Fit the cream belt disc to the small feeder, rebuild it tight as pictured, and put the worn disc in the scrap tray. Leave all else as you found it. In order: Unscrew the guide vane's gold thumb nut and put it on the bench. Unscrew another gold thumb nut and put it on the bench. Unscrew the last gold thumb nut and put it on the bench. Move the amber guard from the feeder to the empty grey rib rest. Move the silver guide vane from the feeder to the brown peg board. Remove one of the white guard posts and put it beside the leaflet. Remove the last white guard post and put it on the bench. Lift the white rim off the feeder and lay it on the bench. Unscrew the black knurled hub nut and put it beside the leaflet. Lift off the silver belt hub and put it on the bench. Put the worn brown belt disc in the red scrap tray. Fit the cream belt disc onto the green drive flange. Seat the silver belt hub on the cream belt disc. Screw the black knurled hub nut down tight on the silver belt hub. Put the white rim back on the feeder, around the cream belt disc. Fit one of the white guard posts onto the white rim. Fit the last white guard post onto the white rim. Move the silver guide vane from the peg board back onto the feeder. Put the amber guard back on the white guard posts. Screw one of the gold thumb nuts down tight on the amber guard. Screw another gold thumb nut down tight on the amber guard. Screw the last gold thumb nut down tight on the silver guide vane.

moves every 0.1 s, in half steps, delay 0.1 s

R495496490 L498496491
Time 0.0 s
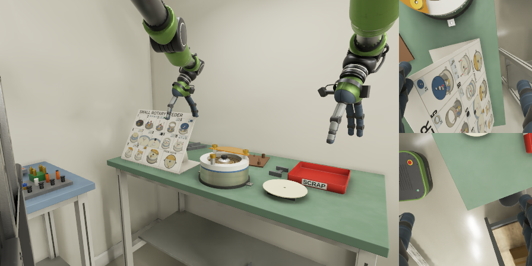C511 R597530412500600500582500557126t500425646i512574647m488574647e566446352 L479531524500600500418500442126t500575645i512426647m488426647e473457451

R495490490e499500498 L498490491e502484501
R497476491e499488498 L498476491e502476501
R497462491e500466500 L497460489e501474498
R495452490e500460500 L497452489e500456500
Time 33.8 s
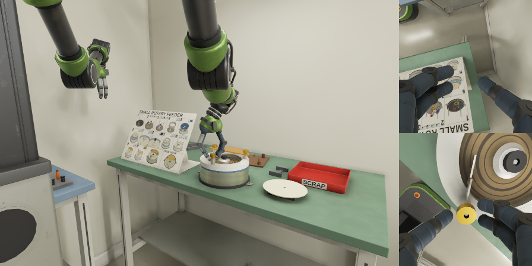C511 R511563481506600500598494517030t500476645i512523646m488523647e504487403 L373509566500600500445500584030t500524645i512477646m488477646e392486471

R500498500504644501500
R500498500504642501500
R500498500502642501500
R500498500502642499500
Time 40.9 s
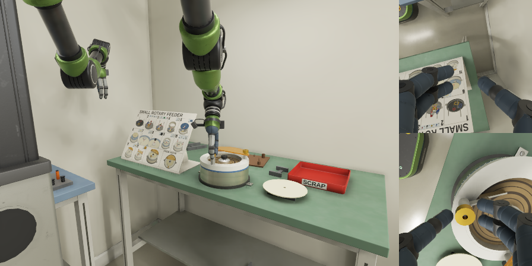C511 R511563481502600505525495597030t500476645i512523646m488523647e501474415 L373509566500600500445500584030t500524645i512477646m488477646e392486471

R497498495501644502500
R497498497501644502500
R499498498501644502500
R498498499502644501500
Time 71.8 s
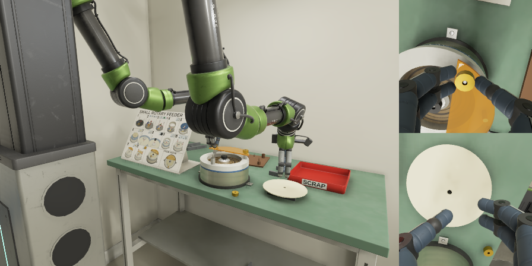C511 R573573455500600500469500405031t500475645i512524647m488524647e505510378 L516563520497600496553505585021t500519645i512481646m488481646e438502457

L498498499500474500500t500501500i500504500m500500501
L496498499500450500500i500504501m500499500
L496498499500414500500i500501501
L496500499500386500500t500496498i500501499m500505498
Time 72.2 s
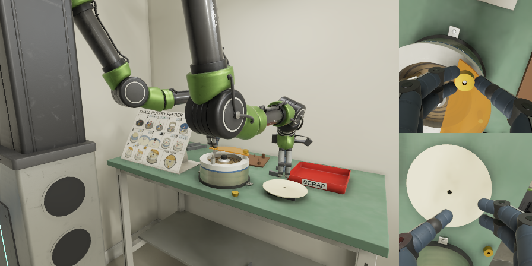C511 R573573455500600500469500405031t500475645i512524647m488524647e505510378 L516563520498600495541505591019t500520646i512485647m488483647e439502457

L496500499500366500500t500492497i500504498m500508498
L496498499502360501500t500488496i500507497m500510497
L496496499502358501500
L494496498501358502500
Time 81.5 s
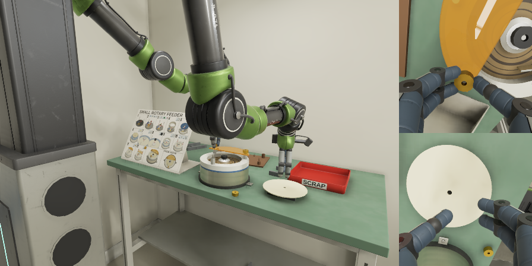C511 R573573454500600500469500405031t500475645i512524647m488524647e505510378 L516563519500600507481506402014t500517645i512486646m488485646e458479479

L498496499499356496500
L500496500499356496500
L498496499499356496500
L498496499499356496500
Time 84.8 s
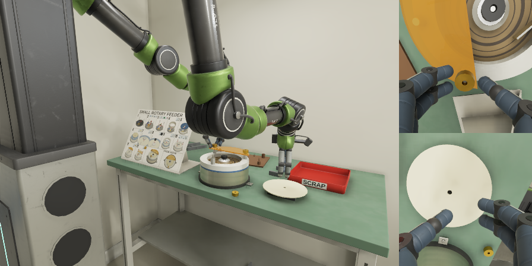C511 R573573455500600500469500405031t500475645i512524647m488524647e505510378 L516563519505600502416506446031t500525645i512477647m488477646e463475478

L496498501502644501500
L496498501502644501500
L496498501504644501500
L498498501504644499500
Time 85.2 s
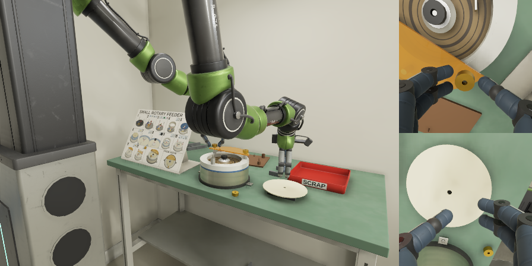C511 R573573455500600500469500405031t500475645i512524647m488524647e505510378 L516563520506600497404506526031t500525645i512477647m488477646e460484470

L498498501502644499500
L499498502502644499500
L500498500502644499500
L500498500502642499500
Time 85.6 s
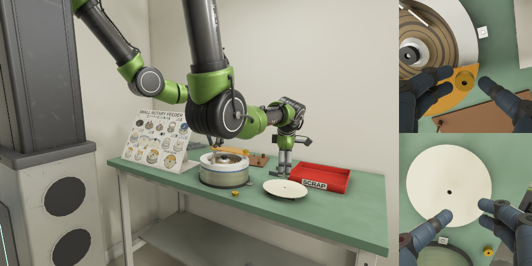C511 R573573454500600500469500405031t500475645i512524647m488524647e505510378 L516563520502600494454506589031t500525645i512477647m488477646e450495461

L500498500502642499500
L500498500503636497500
L501498502503598497500
hold
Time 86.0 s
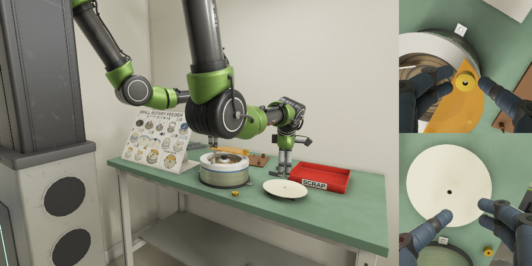C511 R573573455500600500469500405031t500475645i512524647m488524647e505510378 L516563520497600494534506594031t500525645i512477647m488477646e440501457

hold
L499498498499504498500
hold
hold
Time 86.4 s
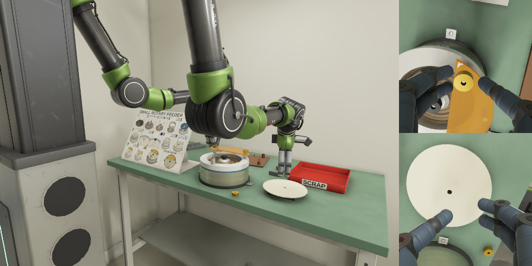C511 R573573455500600500469500405031t500475645i512524647m488524647e505510378 L516563520497600496554505584031t500525645i512477647m488477646e438502457

hold
L498498499500498500500t500495500i500505500m500504500
L498500499500496500500
Lt500495500i500505500m500504500
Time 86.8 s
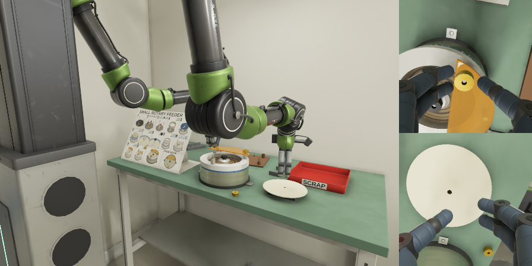C511 R573573455500600500469500405031t500475645i512524647m488524647e505510378 L516563520497600496554505584027t500522645i512479647m488479646e438502457

L499498498500496500500t500495500i500505500m500504500
L497498497500496500500t500495500i500505500m500504500
L496498499500492500500t500495500i500505500m500504500
L496498499500474500500t500500499i500501500m500505500
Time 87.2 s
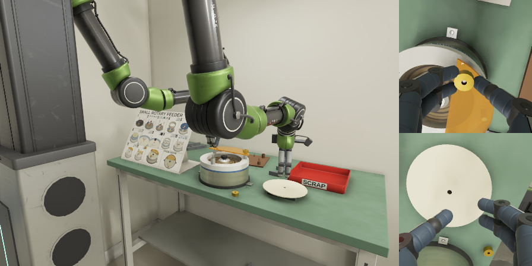C511 R573573455500600500469500405031t500475645i512524647m488524647e505510378 L516563520497600495552505585017t500518646i512484647m488483647e438502457

L496498499500448500500t500496498i500503499m500502499
L496498499500414500500t500491497i500506498m500505498
L496498499500386500500t500487495i500508497m500507497
L494498498500368500500
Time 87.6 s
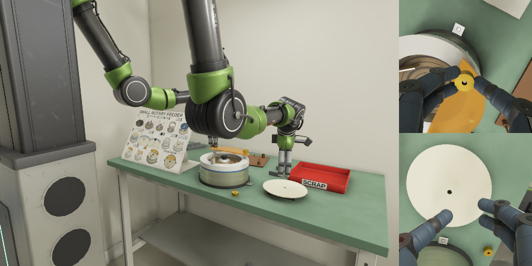C511 R573573455500600500469500405031t500475645i512524647m488524647e505510378 L516563520499600494522506597015t500517645i512486647m488484646e440501457

L494498498502360501500t500489496
L495498496501356502500
L495496496501356502500
L495496496499356502500
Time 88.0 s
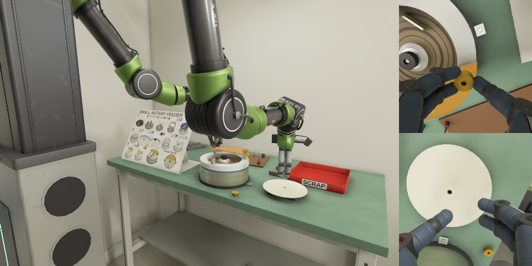C511 R573573455500600500469500405031t500475645i512524647m488524647e505510378 L516563520504600495445506583014t500516645i512486647m488485646e449495461

L495496496499358502500
L497496497499358502500
L497496497499358502500
L497496495498356501500
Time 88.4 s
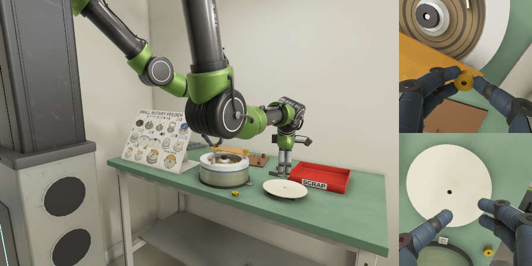C511 R573573455500600500469500405031t500475645i512524647m488524647e505510378 L515563520506600500402506516014t500516645i512486646m488485646e459485469

L497496495498356501500
L497496497496356499500
L497496497498356499500
L499496498498356499500
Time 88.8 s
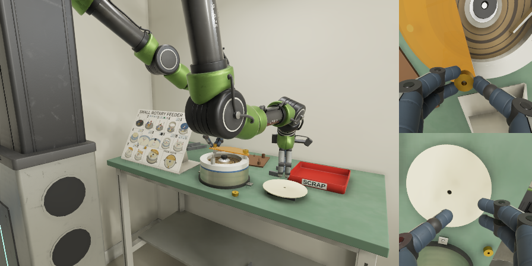C511 R573573454500600500469500405031t500475645i512524647m488524647e505510378 L516563519504600504421506439014t500516645i512486646m488485646e464474478

L499496498498356499500
L499496498499356498500
L499496498499356496500
L498496499499356496500
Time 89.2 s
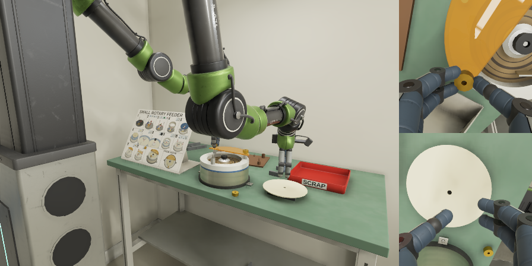C511 R573573454500600500469500405031t500475645i512524647m488524647e505510378 L516563519499600507492506401014t500516645i512486646m488485646e457480478

L498496499499356496500
L498496499499356496500
L498496499499356496500
L498496501499356496500
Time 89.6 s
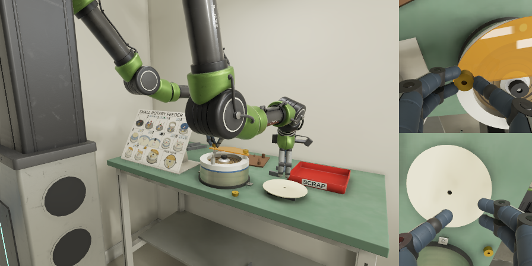C511 R573573455500600500469500405031t500475645i512524647m488524647e505510378 L516563519495600504568507427014t500516645i512486646m488485646e446492472

L498496501501356496500
L498496501501356498500
L498496501501364496500
L498496499501404496500
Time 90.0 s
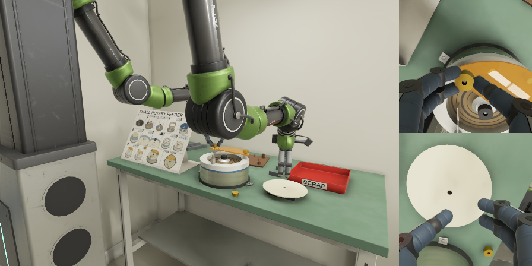C511 R573573455500600500469500405031t500475645i512524647m488524647e505510378 L516563520493600499600507500014t500517645i512486646m488485646e438500463

L498496499503448497500
hold
hold
hold
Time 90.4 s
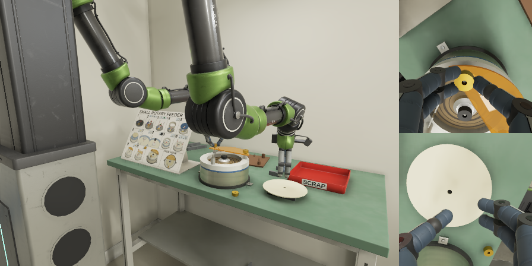C511 R573573455500600500469500405031t500475645i512524647m488524647e505510378 L516563520495600498594506532014t500517645i512486646m488485646e436502459

hold
Lt500495498i500503499m500503499
L497496497500506500500t500501500i500501500m500501500
L497498497500526500500t500502500i500499500m500499500
L497498497500552500500t500502500i500497500m500497500
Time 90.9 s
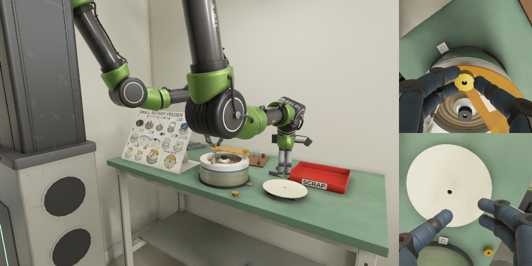C511 R573573455500600500469500405031t500475645i512524647m488524647e505510378 L516563520495600498595506531016t500518645i512485647m488485646e436502459

L499498498500586500500t500503500i500496500m500496500
L499498498500614500500t500505500i500492500m500494500
L499498496498634499500t500505500i500494500m500495500
L499498498499640498500t500503500m500496500
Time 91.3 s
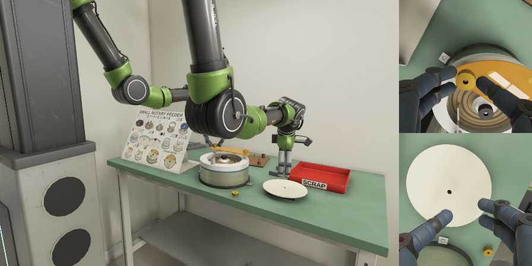C511 R573573454500600500469500405031t500475645i512524647m488524647e505510378 L516563519493600501598507481026t500523646i512480647m488480646e438500463

L499496498499644498500t500501500
L497496497499644498500
L497496497498644499500
L495496496498642501500
